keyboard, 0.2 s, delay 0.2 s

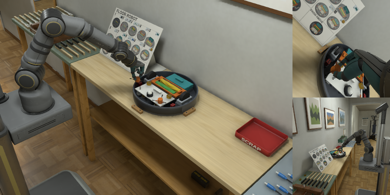R -37 811 1286, 0 100 0, 76 0 65, 10, tips 13 23 104, 13 54 105, 6 38 53. Base. Camera 922, 0 59 81, 100 -1 0

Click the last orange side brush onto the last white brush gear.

> f1 x10
